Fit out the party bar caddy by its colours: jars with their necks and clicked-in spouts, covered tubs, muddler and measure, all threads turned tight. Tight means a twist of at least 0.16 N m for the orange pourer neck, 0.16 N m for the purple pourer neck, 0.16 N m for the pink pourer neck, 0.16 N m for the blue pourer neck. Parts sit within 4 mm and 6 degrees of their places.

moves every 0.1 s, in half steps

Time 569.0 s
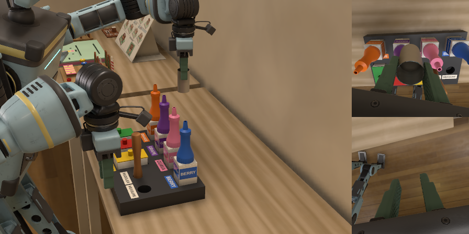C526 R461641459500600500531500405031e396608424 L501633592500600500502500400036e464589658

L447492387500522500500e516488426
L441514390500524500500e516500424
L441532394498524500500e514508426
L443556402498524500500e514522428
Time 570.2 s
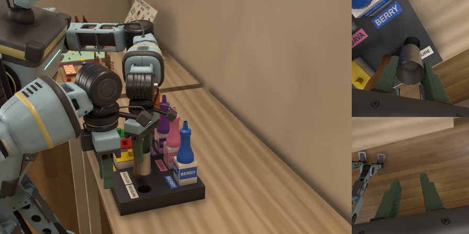C526 R460641459500600500531500405031e396608424 L473676539500600500451500413036e469610615

L500554496e498530494
L498532502500502500500e500518500
hold
hold
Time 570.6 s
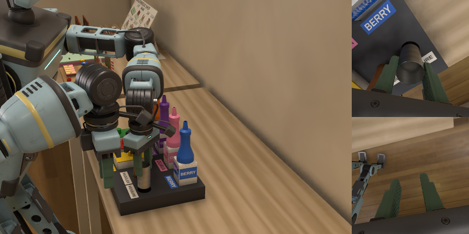C526 R461641459500600500531500405031e396608424 L472684539500600500448500415036e469614614

hold
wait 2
L500502498
L500506498
L500510500
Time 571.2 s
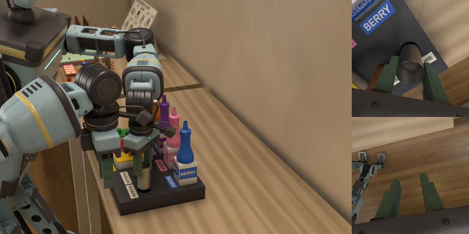C526 R461641459500600500531500405031e396608424 L472685539500600500448500415036e469614614

L500510500498500500500
L500510500
L500510500
L500508500
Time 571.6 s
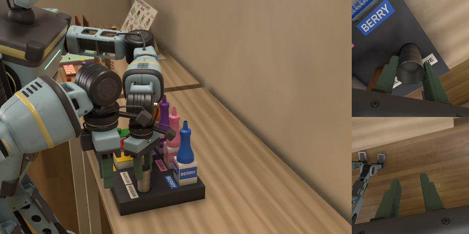C526 R461641459500600500531500405031e396608424 L472687539500600499448499415036e469616614

L500508500
L500510500
L500510500
L500508500
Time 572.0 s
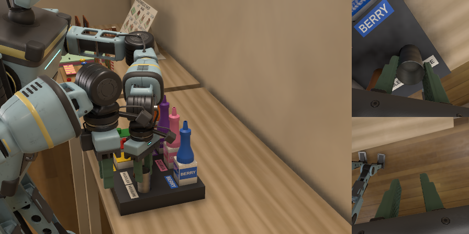C526 R461641459500600500531500405031e396608424 L472689539500600499448499415036e469617614

hold
hold
hold
L500512500
L500526500
